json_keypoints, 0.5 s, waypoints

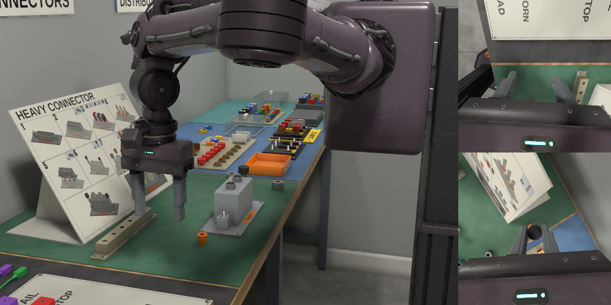R 657 -234 217, 13 24 -96, 88 -48 0, 24. L 371 322 132, 0 0 -100, 100 -9 0, 63. Base. Camera 11 1108 464, 28 -92 -26, -96 -29 0
{"right": {"points": [641.3, -262.7, 332.0, 637.9, -223.4, 216.5, 676.9, -244.6, 216.7]}, "left": {"points": [371.8, 321.6, 251.7, 412.7, 317.7, 131.5, 330.1, 325.5, 131.8]}, "base": [0.0, 0.0, 0.000]}

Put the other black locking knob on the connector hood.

{"right": {"points": [551.1, -174.3, 406.4, 557.4, -140.3, 291.0, 575.9, -150.3, 291.0]}, "left": {"points": [372.0, 321.4, 251.7, 412.8, 317.5, 131.6, 330.3, 325.3, 131.9]}}
